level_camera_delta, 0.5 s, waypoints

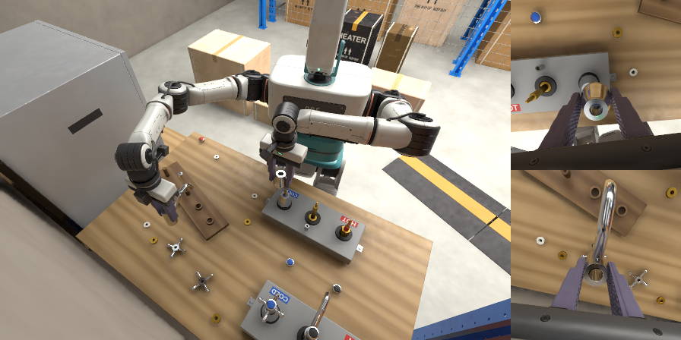R -280 676 385, 0 100 1, 89 0 -45, 34. L 64 677 506, -1 100 0, -88 -1 48, 47. Base. Camera 870, -2 78 63, 100 3 0

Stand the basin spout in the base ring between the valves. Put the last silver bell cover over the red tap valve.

R498499504500500499490 L499499501500500500489 B503500517
